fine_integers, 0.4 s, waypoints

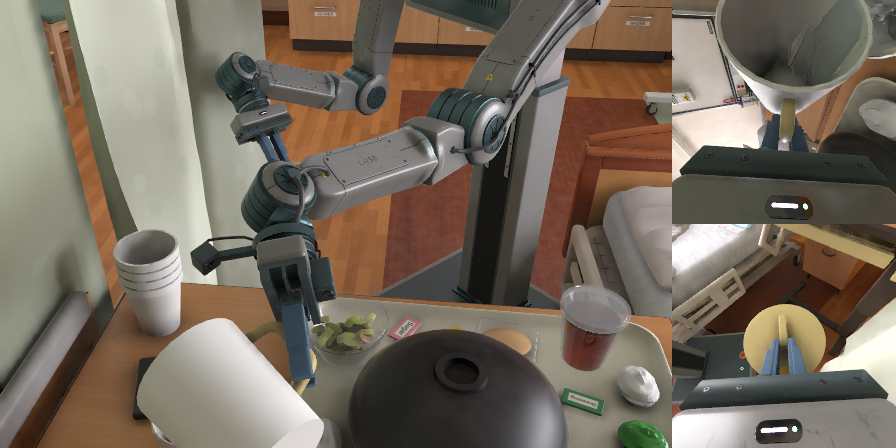R 487 -108 844, 1 73 -69, 100 -1 1, 11. L 878 511 1023, 45 82 -36, -31 -23 -92, 12. Camera 1139 899 1506, -51 -65 -56, -79 62 -1
48709,-10788,84430,-17473,-17411,-7641,1063,87772,51080,102318,-18368,6261,-2265,1173

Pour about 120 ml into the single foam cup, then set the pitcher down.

48686,-10776,84448,-17468,-17410,-7648,36,87711,51092,102461,-18352,6245,-2279,0
